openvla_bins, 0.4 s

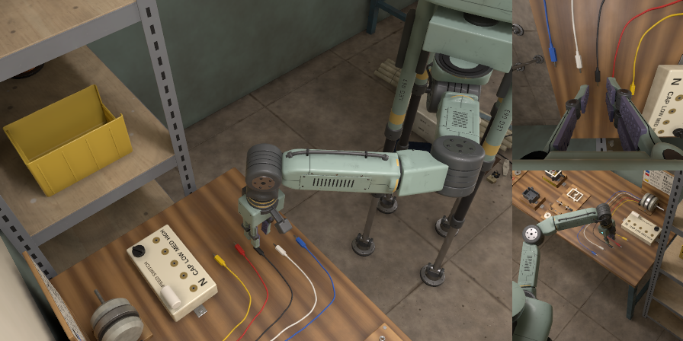R 7 139 1124, -3 59 81, -79 48 -38, 27. Camera 1042, -4 -64 -77

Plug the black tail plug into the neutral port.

130 135 133 129 129 124 58
